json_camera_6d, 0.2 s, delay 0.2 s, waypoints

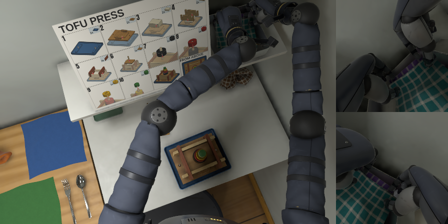R 287 -333 911, -26 16 95, -32 -94 7, 10, tips 15 29 124, 15 64 125, 6 44 74, -10 40 66, -21 39 59. L 203 -314 905, -11 -16 98, 5 98 17, 10, tips 15 -29 124, 15 -64 125, 6 -44 74, -10 -40 66, -21 -39 60. Base. Camera 1180, 1 -30 -96
{"right": {"position": [0.287, -0.333, 0.911], "rotation": [-0.911, 0.289, -0.293, -0.322, -0.944, 0.070], "gripper": 0.010, "thumb": [0.015, 0.029, 0.124], "index": [0.015, 0.064, 0.125], "middle": [0.006, 0.044, 0.074], "ring": [-0.010, 0.040, 0.066], "little": [-0.021, 0.039, 0.059]}, "left": {"position": [0.203, -0.314, 0.905], "rotation": [0.993, -0.068, 0.096, 0.051, 0.984, 0.170], "gripper": 0.010, "thumb": [0.015, -0.029, 0.124], "index": [0.015, -0.064, 0.125], "middle": [0.006, -0.044, 0.074], "ring": [-0.010, -0.040, 0.066], "little": [-0.021, -0.039, 0.060]}, "base": [0.000, 0.000, 0.000]}

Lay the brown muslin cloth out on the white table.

{"right": {"position": [0.285, -0.343, 0.900], "rotation": [-0.918, 0.275, -0.287, -0.307, -0.949, 0.074], "gripper": 0.009, "thumb": [0.015, 0.030, 0.124], "index": [0.015, 0.065, 0.125], "middle": [0.006, 0.044, 0.074], "ring": [-0.010, 0.040, 0.065], "little": [-0.022, 0.039, 0.059]}, "left": {"position": [0.201, -0.324, 0.894], "rotation": [0.995, -0.055, 0.086, 0.040, 0.984, 0.173], "gripper": 0.009, "thumb": [0.015, -0.029, 0.124], "index": [0.015, -0.064, 0.125], "middle": [0.006, -0.044, 0.074], "ring": [-0.010, -0.041, 0.066], "little": [-0.021, -0.039, 0.059]}, "base": [0.000, 0.000, 0.001]}
